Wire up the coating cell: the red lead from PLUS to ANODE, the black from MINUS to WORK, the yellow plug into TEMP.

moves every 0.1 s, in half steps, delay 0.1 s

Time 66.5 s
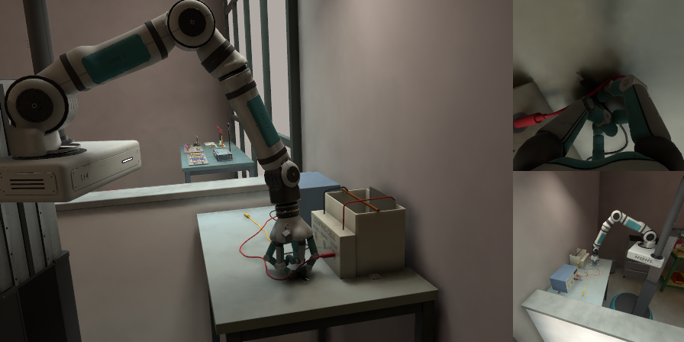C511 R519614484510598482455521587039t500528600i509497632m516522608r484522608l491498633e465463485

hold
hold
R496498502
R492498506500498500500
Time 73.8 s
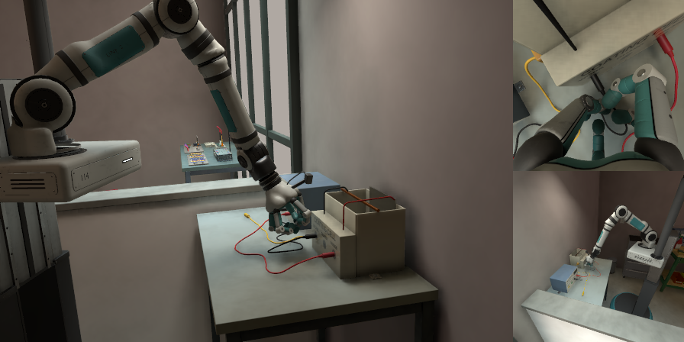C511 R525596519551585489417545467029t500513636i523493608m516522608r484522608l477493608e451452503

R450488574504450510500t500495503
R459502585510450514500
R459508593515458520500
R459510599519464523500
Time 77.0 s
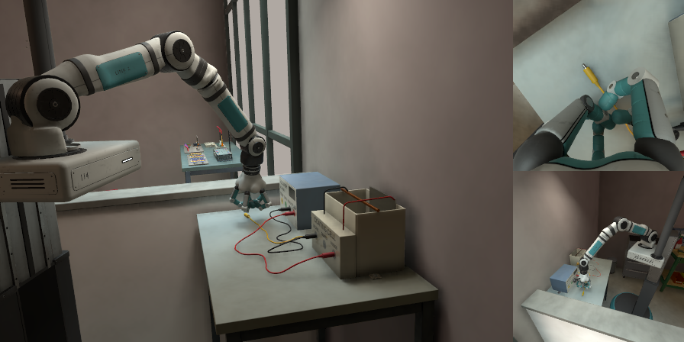C511 R489605596491597522536524410039t500528607i514496613m516522608r484522608l486496613e444473528

Ri500500504l500500504
R496500500i501500504l499500504
R494518506i501500504l499500504
R492536512i501499504l499499504
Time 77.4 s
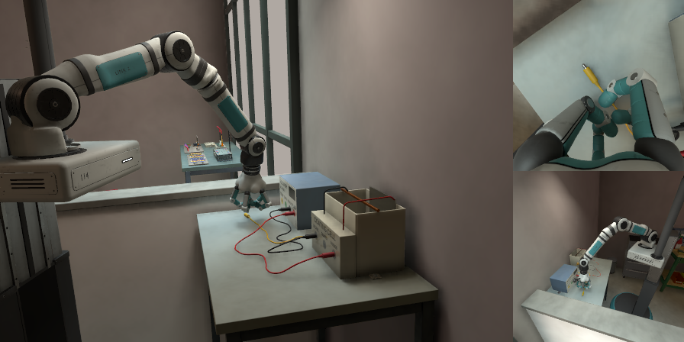C511 R489605596491597522536524410039t500529600i514496618m516522608r484522608l487496618e444473528

R492542512i501499504l499499504
R494534508502500498500i501499504l498499504
R496518502i502500504l498500504
Ri502500504l498500504
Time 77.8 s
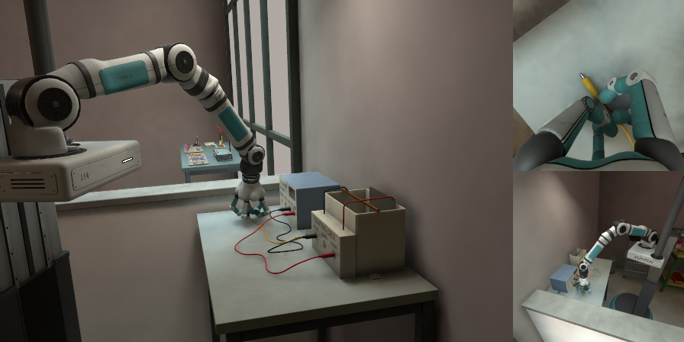C511 R488613599491597523536524410039t500528600i515495624m516522608r484522608l485495623e445480531

Ri502500504l498500504
Ri502499504l498499504
Ri495501501l505502501
Ri495502501l505502501
Ri495502501l505502501
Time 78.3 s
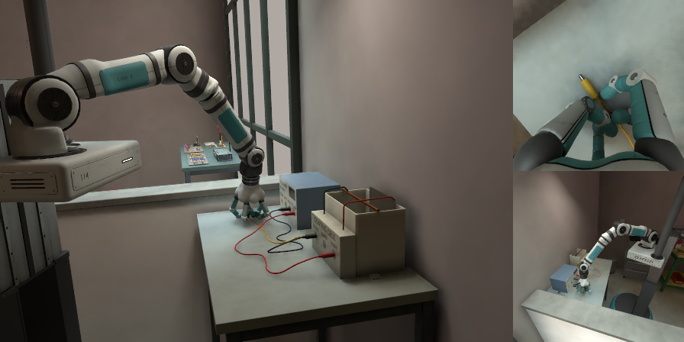C511 R488614599491597523537524410039t500528600i517495629m516522608r484522608l483495629e445481531

Ri495502500l506501500
Ri494502500l506501500
Ri494502500l506502500
Ri494501500l506502500
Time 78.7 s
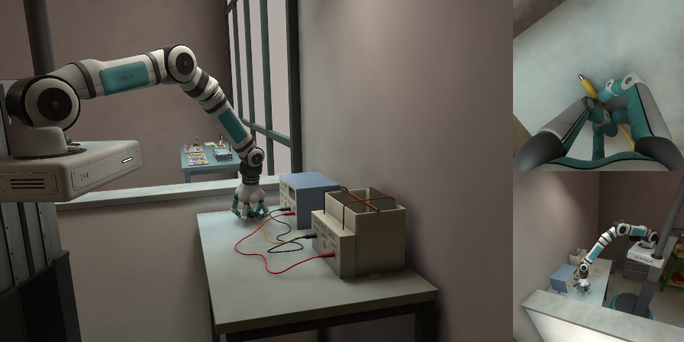C511 R488614599491597523537524410039t500528600i511497630m516522608r484522608l490497630e445481531

Ri494500500l506501500
Ri493500499l507501499
Ri493500497l507500497
R496502498i493500496
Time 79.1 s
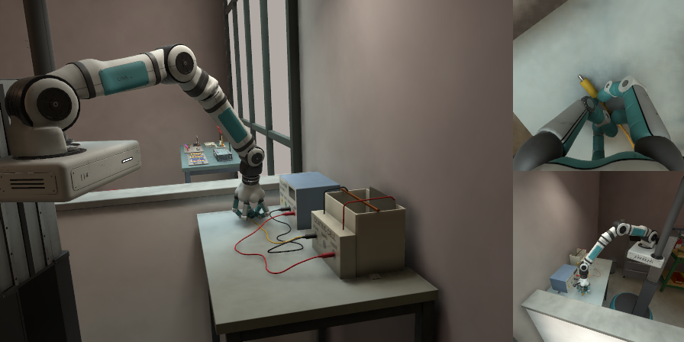C511 R488614599491597523537525410039t500528600i509498633m516522608r484522608l491498633e445480531

Rl507500496
hold
hold
R496498498
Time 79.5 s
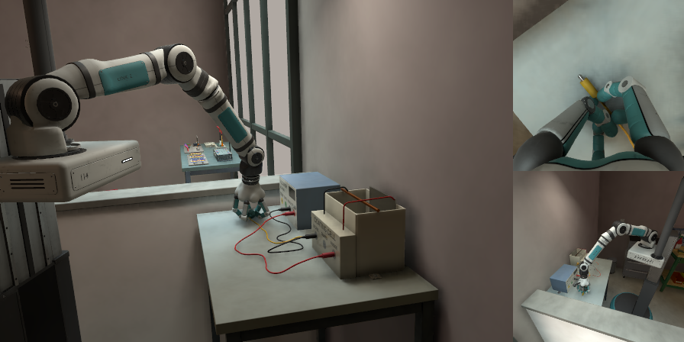C511 R488614599491597523537525410039t500528600i508498633m516522608r484522608l492498633e445480531

R496492498
R498482498
R498472500502502500500
R500468500508510502500
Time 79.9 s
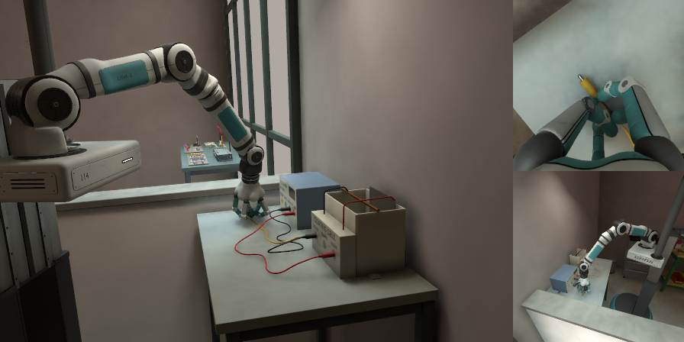C511 R488612599491597523537524410039t500528600i509498634m516522608r484522608l492498634e444479530

R502468500514522504500
R502478502520534507500
R502488502524542509500
R502494500522546507500
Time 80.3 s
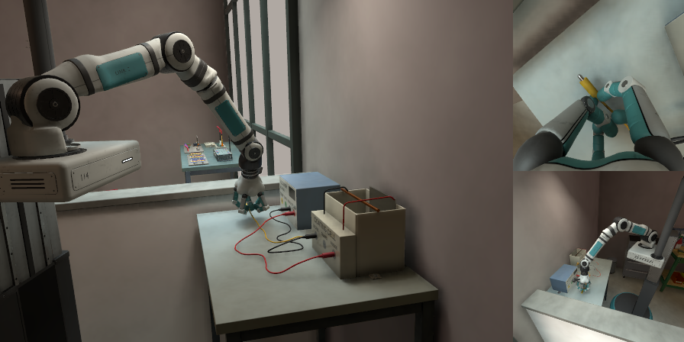C511 R488606600493594534521534409039t500528600i509498634m516522608r484522608l492498634e445473528

R500494502518548503500
R500496502514548502500
R500496502508546498500
R502498504498542484500
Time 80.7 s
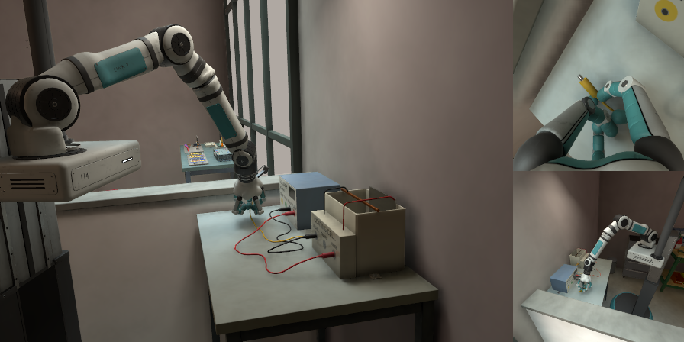C511 R490605601504588547487547413039t500528600i509498634m516522608r484522608l492498634e444469526

R504498506487540470500
R504498508483538463500
R506496508483538463500
R504498502487542476500
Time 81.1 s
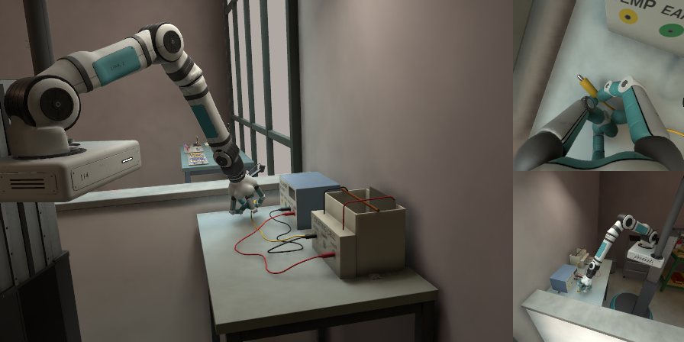C511 R492605602534587536469547417039t500528600i509498634m516522608r484522608l492498634e436467532

R502498502496544490500
R500498502500546500500
R502496502500548506500
R502498504502548510500
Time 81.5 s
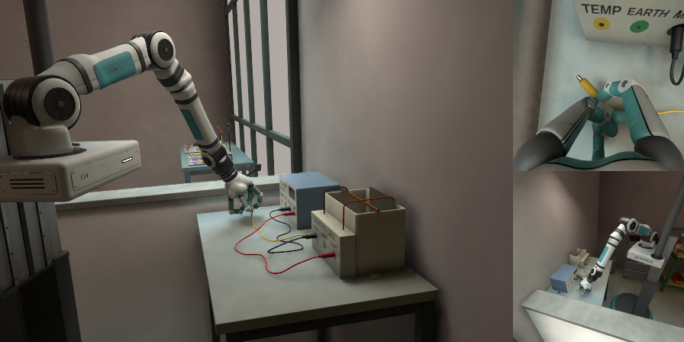C511 R494605602551584516448546428039t500528600i509498634m516522608r484522608l492498634e430471538

R502498502504546514500
R504496502505546520500
R504498502507546524500
R506498504509542524500
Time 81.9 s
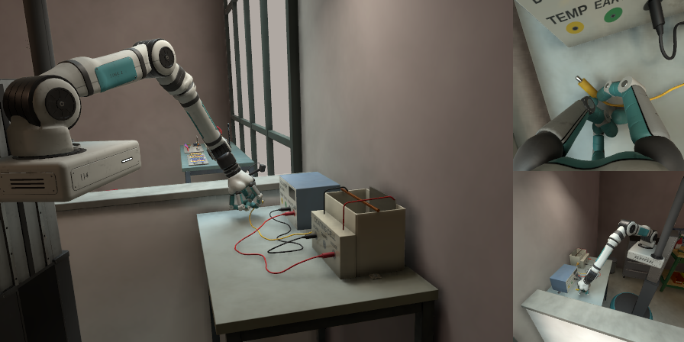C511 R494605603544590501421539453039t500528600i508497634m516522608r484522608l492498634e430476540

R508498504509534522500
R512496504506522514500
R514496502504512506500
R508496500
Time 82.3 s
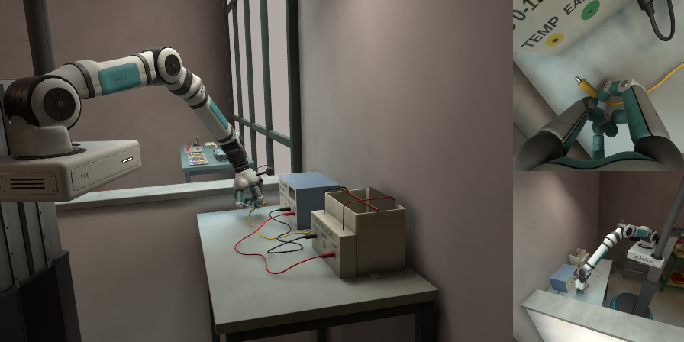C511 R496605604530595496407528477039t500528600i508497634m516522608r484522608l492498634e434481539

hold
hold
hold
R506498498502500500500
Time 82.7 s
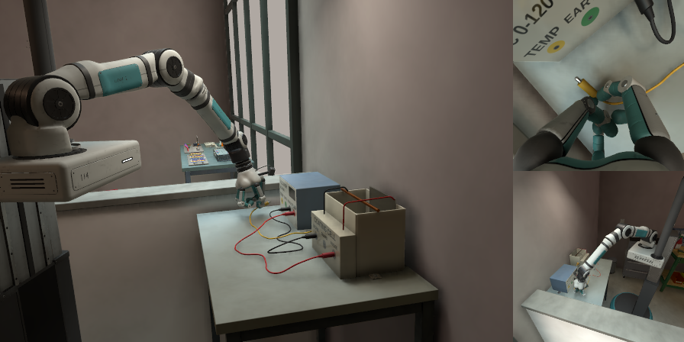C511 R497605604529596496406528479039t500528600i508497634m516522608r484522608l492498634e435482539

R516498500
R524498499
R528498499
R526496501
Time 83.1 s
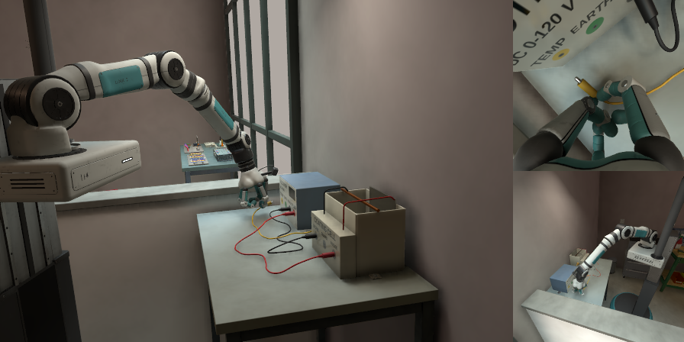C511 R501606604529596497406527480039t500528600i508497634m516522608r484522608l492498634e436484539

R520498501
R516498502
R512498500
R510496500
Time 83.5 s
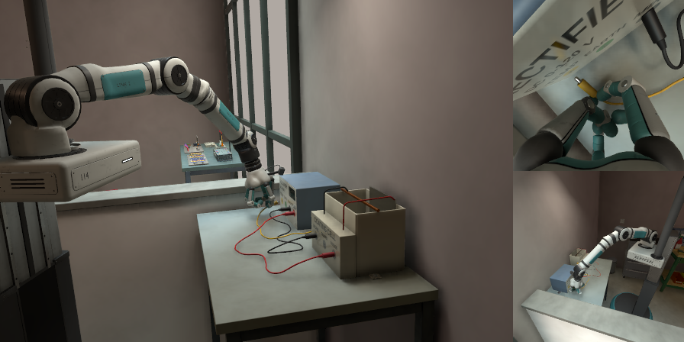C511 R506606605529596497406527479039t500528600i508497634m516522608r484522608l492498634e438488538

R508494500502500498500
R506490502502500492500
R502486504504498486500
R502484506504498484500
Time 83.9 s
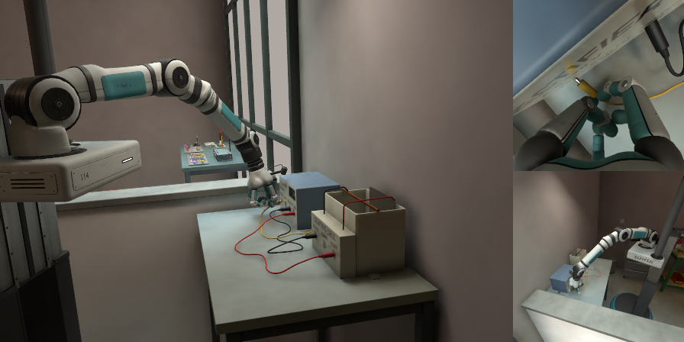C511 R509605605531595497407530480039t500528600i508498634m516522608r484522608l492499634e439489538

R502484504504498484500
hold
hold
hold
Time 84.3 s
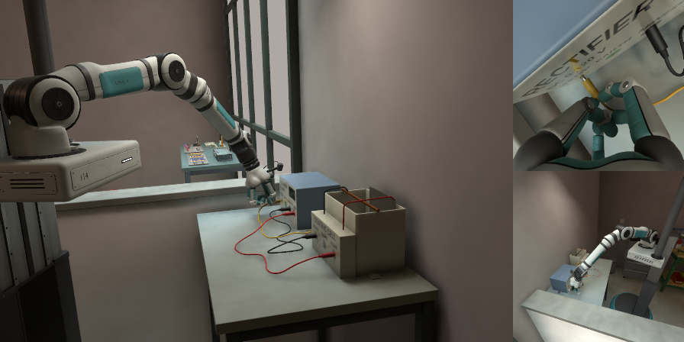C511 R509603606540592500410539479039t500528600i509500634m516522608r484522608l492501634e437485538

R502496500
hold
R502496500500500498500
R504494500502500494500
R506492500504500490500
